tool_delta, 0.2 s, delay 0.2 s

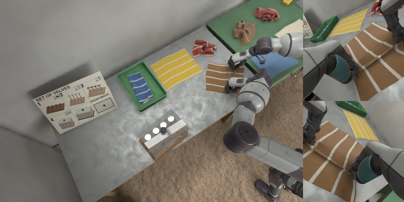R 520 1246 826, 1 100 0, -99 1 17, 0, tips 19 49 153, 29 63 155, 6 64 154. L 472 1246 646, 1 100 0, 94 -1 -35, 0, tips 22 -46 153, 30 -64 155, 6 -60 152. Base. Camera 1268, -6 91 42, 100 6 0

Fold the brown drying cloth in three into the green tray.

R501500481500500500500t506529488i499480492m501491496 L502500482500500500500t503469487i498522490m501505498 B500500500
